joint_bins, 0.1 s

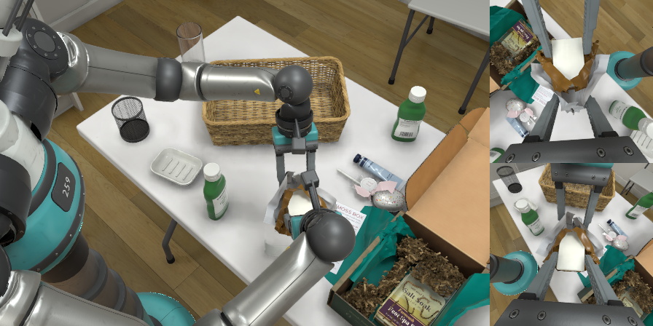R joints 44 12 -41 78 -112 84 -55, 447 61 220, -5 61 -79, 100 8 0, 53. L joints 36 31 -29 90 -121 98 -55, 441 146 195, 3 -32 -95, -100 -9 0, 45. Torso joints 337. Camera 352 -402 1029, -1 59 -80, 100 -4 -4

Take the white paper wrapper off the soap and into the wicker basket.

128 128 128 128 128 128 128 139 127 131 129 128 130 128 126 138 128
